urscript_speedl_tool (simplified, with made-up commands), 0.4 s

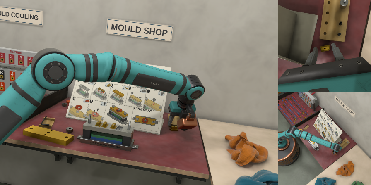R 217 405 1106, -12 89 45, 97 0 24, 46. Base. Camera 444, 3 24 97, 99 -11 0

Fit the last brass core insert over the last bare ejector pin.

speedl(in_tool([-0.006, 0.000, 0.013, 0.00, 0.00, 0.00]), a=5)
rq_move(148)
set_base([0.000, 0.000, 0.000])
